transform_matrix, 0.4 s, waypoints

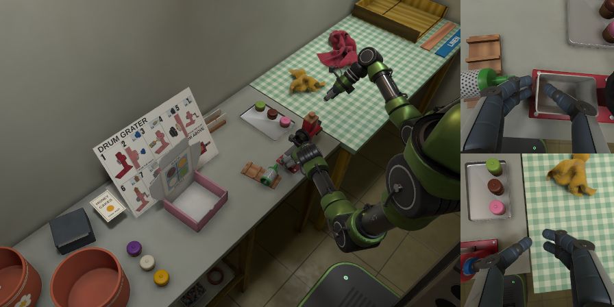R 598 -394 167, 42 -7 -90, -1 -100 8, 16, tips 0 -17 145, 12 17 146, -12 17 147. L 564 -98 44, 57 0 -82, -1 -100 0, 17, tips 0 18 145, 12 -16 146, -12 -16 146. Base. Camera 72 757 1232, 44 -46 -77, -72 -69 1
right matrix: 0.908 -0.014 0.419 0.598 0.019 -0.997 -0.075 -0.394 0.419 0.076 -0.905 0.167; gripper: 0.016; thumb: 0.000 -0.017 0.145; index: 0.012 0.017 0.146; middle: -0.012 0.017 0.147
left matrix: 0.825 -0.008 0.566 0.564 -0.008 -1.000 -0.002 -0.098 0.566 -0.003 -0.825 0.044; gripper: 0.017; thumb: 0.000 0.018 0.145; index: 0.012 -0.016 0.146; middle: -0.012 -0.016 0.146
base: 0.000 0.000 0.000

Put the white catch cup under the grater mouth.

right matrix: 0.908 -0.014 0.419 0.598 0.020 -0.997 -0.076 -0.394 0.419 0.077 -0.905 0.167
left matrix: 0.824 -0.008 0.566 0.554 -0.008 -1.000 -0.002 -0.098 0.566 -0.003 -0.824 0.059; gripper: 0.020; thumb: 0.000 0.019 0.145; index: 0.012 -0.017 0.146; middle: -0.012 -0.018 0.147
